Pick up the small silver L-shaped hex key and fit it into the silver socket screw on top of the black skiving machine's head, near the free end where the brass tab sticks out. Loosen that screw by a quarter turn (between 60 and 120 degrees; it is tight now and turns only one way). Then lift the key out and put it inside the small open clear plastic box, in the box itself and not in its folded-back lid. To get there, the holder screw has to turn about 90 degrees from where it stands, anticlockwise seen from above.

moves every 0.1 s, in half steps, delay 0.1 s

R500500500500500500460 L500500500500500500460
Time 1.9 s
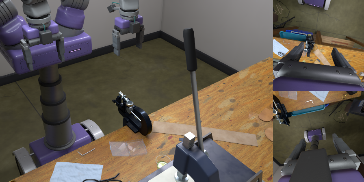C535 R431616447500600500420500440094e372539490 L496625492500600500580500560094e471542558

R509524491500498500460 L498502496504490502460
R525562474500494500460 L497506490507476507460
R536588461500492500500 L498510482509466509500
R538594457500492500460 L498510480511464509460
R536592461500494500460 L496508482511464509460
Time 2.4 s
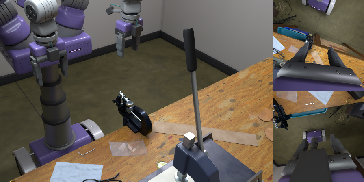C535 R436630441500600500423500436070e378545484 L495627489494600505567500574060e472545554

R534590463498494500460 L496508483511464509460
R534590463498492498460 L496508483509464509500
R538592461500492498461 L496510482509466509500
R538590461500492500500 L496508482511466509500
R534590463498492500500 L496508482511464509500
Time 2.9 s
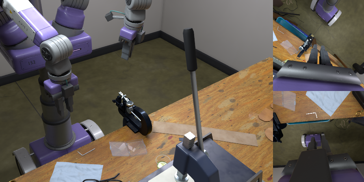C535 R446656430500600501427500431015e392563473 L494629484483598512539496592013e473552544

R531586467498492500500 L496508482509464509500
R527582470500494500500 L496508482509464509500
R522578476500496498500 L496508482511464509500
R518576482498496498500 L496508482511464509500
R511554487498496500500 L495506485507474507500
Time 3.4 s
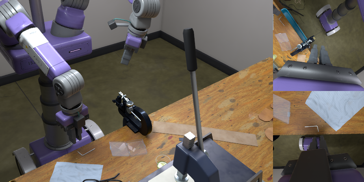C535 R454681422500600501432500427013e403591468 L492631479469594513502487599013e475562535

R505522494
hold
hold
R500502500 L500500500500500500500
R500514498
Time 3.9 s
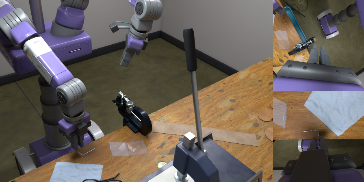C535 R454684421500600500433500426013e404594468 L492631478467594513498485599013e475564535

R500526498
R500526500
R500520500
R500514500
R500512500
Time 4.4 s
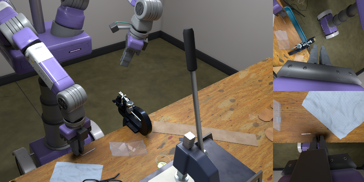C535 R454689421500600500433500426013e405599468 L492632478467594513498485599013e475564535

hold
hold
hold
R500502500500500500487
hold
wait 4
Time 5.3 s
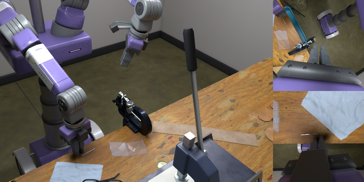C535 R454690421500600500433500426002e405599468 L492631478467594513498485599013e475564535

R502490498496498498500 L500502496502492502500
R502468498491496491500 L497506488507476507500
R506450503485494485500 L496508482509466509500
R509448509482492482500 L496508480509464509500
R512448517480490480500 L496506480511464509500
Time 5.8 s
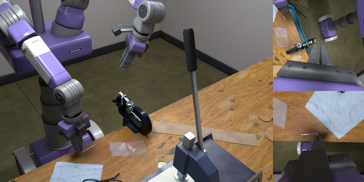C535 R455685421506600494435499424001e402589467 L492633476462592512483481597013e476568532

R514448521478488478500 L496508480511464509500
R516452526478488478500 L496508478509464509500
R515456528478488478500 L496508480509464509500
R517460532478488478500 L496508480511464509500
R519464534478488476500 L496506478511464511500
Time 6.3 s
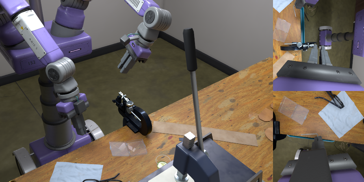C535 R459671427528593475443495418001e397567474 L490634470451587506454469583013e478577529

R521472534478488476500 L498508478509464511500
R521476536478488478500 L498508478509466509500
R520476538476488478500e571482593 L496508478511466509500
R519474536476488476500e568494589 L492512479511464509500
R519472536476488476500e553502573 L488520483507470507500
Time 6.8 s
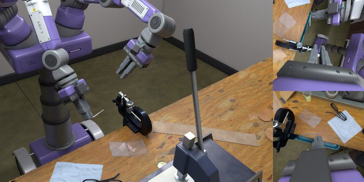C535 R464663437550577461451489414001e409556494 L489637464442582496433456560013e480585527

R519472536476490476500 L481530486504484502500
R519474536476490476500 L471540489
R518476538476488476500 L467546491
R515482530482490482500 L468542495
R507490515 L476530498
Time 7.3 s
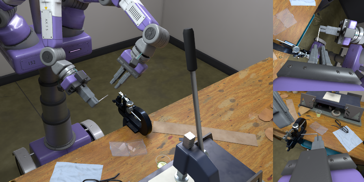C535 R469656447570553453457479412001e421558509 L483646460441580492427451548013e479582527

R502496502 L484522496
L486520497
R502502500500500500500 L488516499
hold
hold
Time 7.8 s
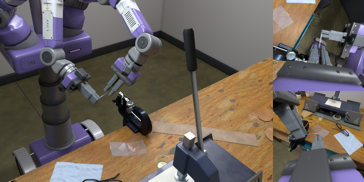C535 R470655449573549452458477412001e422559510 L478653460441580492427451548013e478581526

hold
hold
L500500500500500500487
hold
hold
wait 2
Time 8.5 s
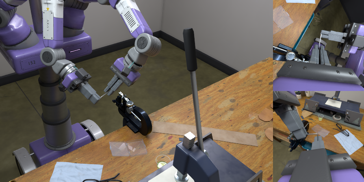C535 R470655449573549452458477412001e422559510 L478652460441580491427451548002e478581526

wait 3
R500500498500500500512
hold
hold
R500500500 L500500500
hold
hold
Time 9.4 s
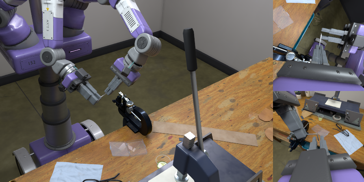C535 R470655449573549452458477412013e422559510 L478652460441580491427451548001e478581526

R491494505
R474484516
R470476521496494500500 L509500515498506496500
R480476518490486501500 L524500541493520489500
R493476513486478501500e492490501 L539502558490528483500
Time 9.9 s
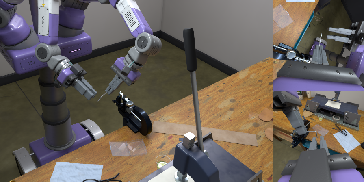C535 R465651452574548453460475412013e420555511 L479652462443582493428454552001e478580527

R499476512484470502500e492494495 L542504562490532481500
R503476510482468502500 L542504562490532481500
R501476508482468502500 L540502560490532481500
R501476510482468502500 L541504556490532481500
R503478510480468502500 L540506546490532481500
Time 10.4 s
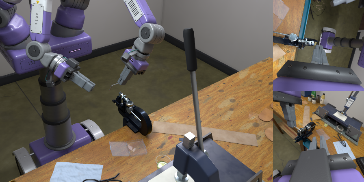C535 R465644455584544468487460409013e417553510 L491653479457590499441472576001e480569535

R503478510480468502500 L539510532490532481500
R501478510482468504500 L539514516492532481500
R499478508482468504500 L536518503492532479500
R501478510482468502500e496498496 L533522495490532479500
R501478510482468502500e498500498 L525526486490528483500
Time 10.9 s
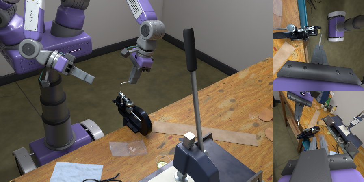C535 R466638458590542487515444419013e414551508 L501657484474597501463490593001e481564539

R501478512482468502500e496498498 L516532481491522487500
R501478512482468502500 L506538476495518489500
R499478510482468502500 L497542472495516489500
R499484506486476503500 L494534475495512491500
R500492504494488501500 L497516488
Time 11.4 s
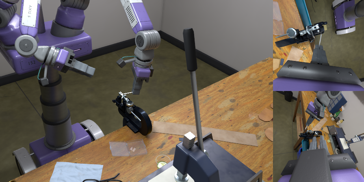C535 R466632461589544507538432438013e413550507 L504667478485599498482499598001e480569535

hold
hold
hold
L496502496
L495504491
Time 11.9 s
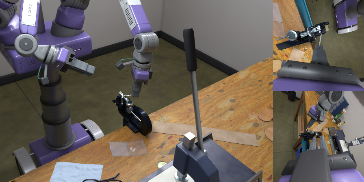C535 R466632462589545509541431440013e412550507 L503668477486599497483500598001e480570534

L495504493
L498504498
L500506500
L502506500
L500506500
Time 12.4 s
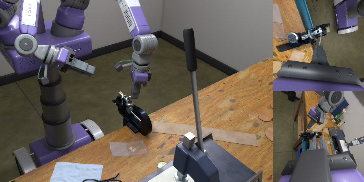C535 R466632462589545509540431440013e412550507 L503669476486599497483500598001e479571533

L500506500
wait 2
L500500500
hold
L500500502500498500500
L499500508500484500500
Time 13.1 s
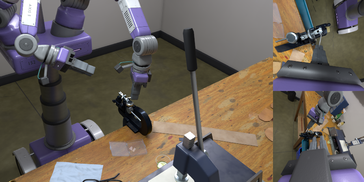C535 R466632462589545509540431440013e412550507 L503670476486599497482500598001e480572533

L497500512500470500500
R500500500 L494500516500464500500
L495500514500464500500
L495500514500464500500
L493500511500462500500
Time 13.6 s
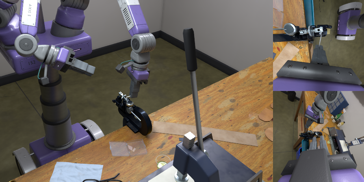C535 R466632462589545509540431440013e412550507 L502670480487599493456500590001e478568534

L491500511500462500500
L491500511500462500500
L491500511500462500500
L489500509500462500500
L489500509500462500500
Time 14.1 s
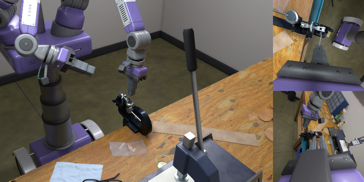C535 R466632462589545509540431440013e412550507 L499670483490599489427500569001e475562536

L487500509500462500500
L487500507500464500500
L487500507500464500500
L487500505500462500500
L485500505500462500500e484488498
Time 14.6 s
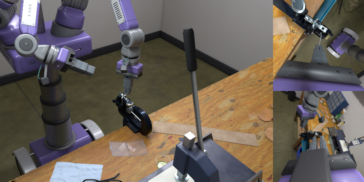C535 R466632462589545509540431440013e412550507 L495670485495599487407500537001e469557535

L485500505500462500500
L486500503500464500500
L486500501500464500500
L484500500500462500500
L484500498500462500500
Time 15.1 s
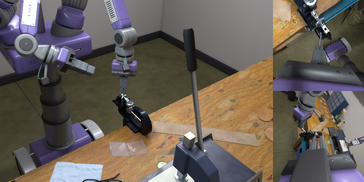C535 R466632462589545509540431440013e412550507 L492670486499599486400500506001e464555534

L484500498500464500500
L486500497500464500500
L488500497500466500500
L492500497500480500500
hold
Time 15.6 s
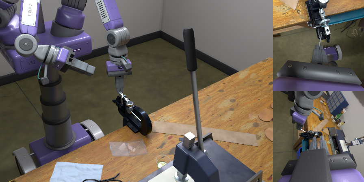C535 R466632462589545509540431440013e412550507 L488670486504599486404500473001e456554530

hold
L500494500
L498482502500500502500
L492466515497506512500
R500498502498498500500 L487454529494514520500
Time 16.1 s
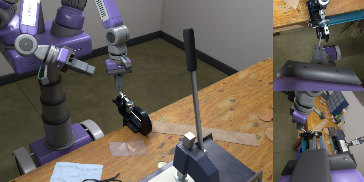C535 R466632461589545509540431440013e412550507 L487667486502599486404499473001e454553531

R501490506490486501500 L488450525494518525500
R499482508484474502500 L487454511493520529500
R497480508482470502500e500500502 L491458493491522529500
R497480510482468502500e502502502 L494462483491522531500
R499480512482468502500e502500502 L496464482493522531500
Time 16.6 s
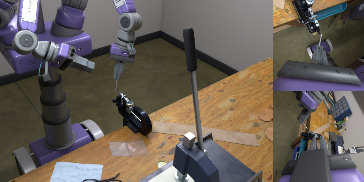C535 R465627464585548522553425460013e412549507 L484654488471594481405470494001e468548545

R499480510482468502500 L496466480493522531500
R497480508482468502500 L494464479493522531500
R499484508482470502500 L494464479491522531500
R519504516490482503500 L496462482491522531500
R540526524 L498464484493522531500
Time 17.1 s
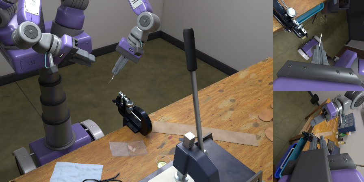C535 R465623466576555534562422487013e412549507 L483645484444582484417446514001e476555544

R550536525500500500500 L498464482493520531500
R548536521e529526511 L496464483493520529500
R535526515e525522510 L495476489494512520500
R523518512
R519512512
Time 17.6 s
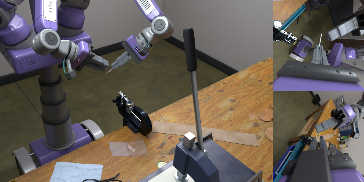C535 R477631471576555535562423488013e419555510 L482636480425565490435430529001e483567539

R517512510
R512508503
hold
R498500500
hold
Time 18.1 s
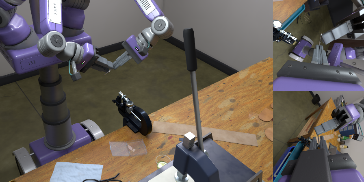C535 R480634473576555535562423487013e420556510 L482637480425565490435430529001e483567539

R500500500500500500487
hold
R500500500
hold
hold
hold
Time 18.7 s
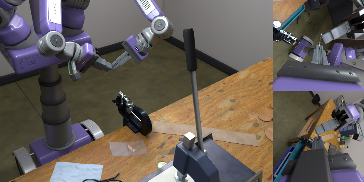C535 R480634473576555535562423487001e420556511 L482636480425565490435430529001e483567540

hold
hold
L500500500500502500519
hold
hold
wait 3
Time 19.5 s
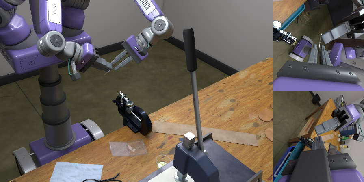C535 R480634473576555535562423487001e420556511 L482636480425565490435430530020e483568539

L508494501
L522482502
R505502492504506500500 L531472511
R514508477512520503500 L536468522
R517512468517530508500 L539464536
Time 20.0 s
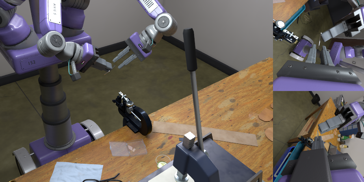C535 R480634472577555533562423483001e421557510 L487632481425566490435430530020e485568541

R520514464517534508500 L539462550
R520514464517534508500 L539460558
R517514466517532508500 L540458560
R518514464518532506500 L530468545
R518514464518534506500e510514501 L514486521
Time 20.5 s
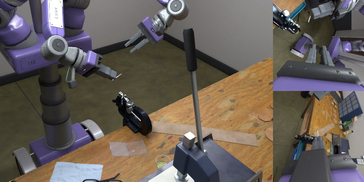C535 R485637463581556520558432455001e422559508 L497622494425566490435430530020e487563548

R518516464519534508500e512514503 L502498504
R520520464519532508500e512518499
R520526462517532508500
R520534462517534508500
R522538462518534506500
